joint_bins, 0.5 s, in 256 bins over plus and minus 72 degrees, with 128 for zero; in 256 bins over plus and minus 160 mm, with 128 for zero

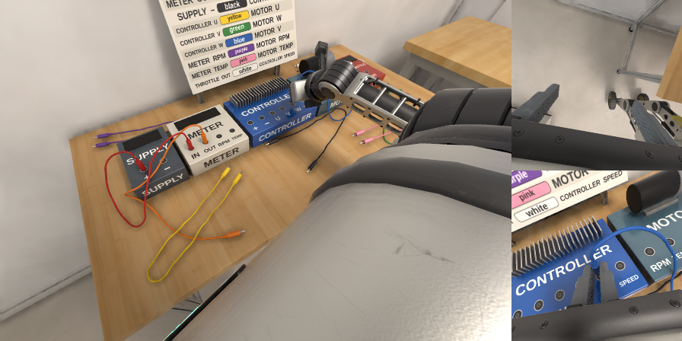R joints -27 54 24 115 29 -55 40, 420 -516 99, 69 -32 -65, -42 -91 0, 11. L joints -25 66 52 127 83 -111 11, 294 429 216, 20 -3 -98, -15 -99 0, 110. Torso joints 477. Base. Head -43 54. Camera 93 -49 480, 43 -39 -81, -68 -73 0

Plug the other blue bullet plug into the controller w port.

129 127 126 126 126 130 128 0 128 128 128 128 128 128 128 255 128 128 128 128 128 128
